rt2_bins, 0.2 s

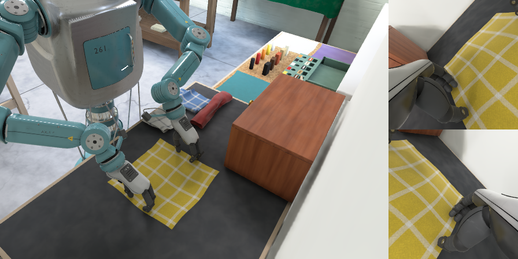R 561 -275 15, 0 0 -100, 99 11 0, 46, tips 15 16 125, 21 78 126, 4 77 125. L 549 -54 17, 0 0 -100, -100 1 0, 46, tips 15 -16 124, 21 -77 125, 4 -78 125. Base. Camera 925 -550 687, -43 61 -67, 78 62 6

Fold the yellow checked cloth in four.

0 128 128 127 128 128 128 132 128 128 128 128 128 128 128 128 128 128 128 125 128 128 128 134 128 128 128 128 128 128 128 128 128 128 128 128
